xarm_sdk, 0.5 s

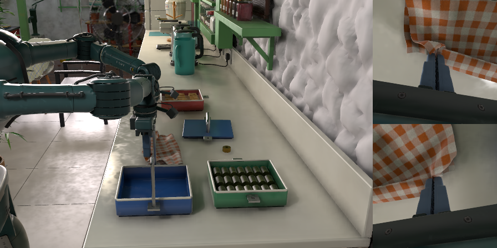R 470 25 36, 1 1 -100, -26 -97 -1, 2. L 504 182 35, -1 -1 -100, -17 -98 1, 2. Base. Camera 329 -1102 534, 21 92 -34, 97 -23 0
right.set_servo_cartesian([470.2, 25.4, 36.4, -179.3, -0.2, -15.1])
right.set_gripper_position(14)
left.set_servo_cartesian([503.9, 182.0, 35.2, 179.4, 0.3, -9.9])
left.set_gripper_position(16)
base.move(0.0, 0.0, 0.0)

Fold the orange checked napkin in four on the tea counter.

right.set_servo_cartesian([470.1, 20.5, 25.4, -180.2, -0.2, -15.5])
right.set_gripper_position(269)
left.set_servo_cartesian([505.5, 184.6, 25.2, 180.1, 0.2, -9.8])
left.set_gripper_position(271)
base.move(0.0, 0.2, 0.0)
